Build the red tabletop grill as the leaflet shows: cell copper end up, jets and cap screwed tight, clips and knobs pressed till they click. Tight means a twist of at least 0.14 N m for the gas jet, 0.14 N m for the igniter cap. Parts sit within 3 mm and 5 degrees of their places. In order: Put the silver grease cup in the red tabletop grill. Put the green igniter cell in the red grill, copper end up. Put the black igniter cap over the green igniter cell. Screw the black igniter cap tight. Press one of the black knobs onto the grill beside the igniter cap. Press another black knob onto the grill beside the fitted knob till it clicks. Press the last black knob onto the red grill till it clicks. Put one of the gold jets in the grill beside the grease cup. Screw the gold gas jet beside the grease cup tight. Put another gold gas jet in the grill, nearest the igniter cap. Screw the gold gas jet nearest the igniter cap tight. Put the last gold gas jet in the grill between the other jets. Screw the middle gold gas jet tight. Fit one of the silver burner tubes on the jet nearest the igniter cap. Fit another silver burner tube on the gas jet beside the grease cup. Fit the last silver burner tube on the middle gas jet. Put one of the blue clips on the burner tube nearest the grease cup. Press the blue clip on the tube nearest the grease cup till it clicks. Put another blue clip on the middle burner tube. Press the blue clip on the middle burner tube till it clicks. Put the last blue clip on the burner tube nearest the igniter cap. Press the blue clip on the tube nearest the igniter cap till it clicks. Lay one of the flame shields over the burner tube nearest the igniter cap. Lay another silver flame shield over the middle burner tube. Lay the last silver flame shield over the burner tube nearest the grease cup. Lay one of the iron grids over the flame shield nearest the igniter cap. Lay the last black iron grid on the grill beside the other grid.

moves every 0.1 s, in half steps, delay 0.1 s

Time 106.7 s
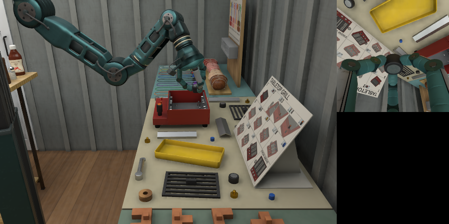C523 R524581503526594523469486594029t500478651i520512651m480512651e454566509

R476548608498490502500
R474546608498490502500
R470544607500488502500
R466544609500490504500
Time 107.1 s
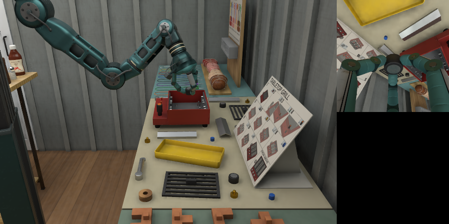C523 R518591526523595523462487592030t500478651i520512651m480512651e447573521

R466542609500490504500
R464540609500490504500
R462538609500490504500
R460538609500490504500
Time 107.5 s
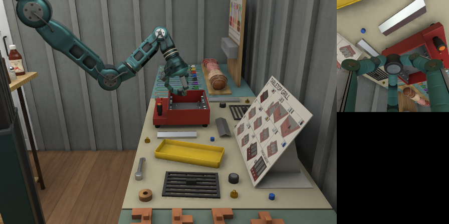C523 R511600549519595524456486589030t500478651i520512651m480512651e440578532

R456536607500492504500
R454534607498492504500
R452534605498492504500
R450536605500492504500
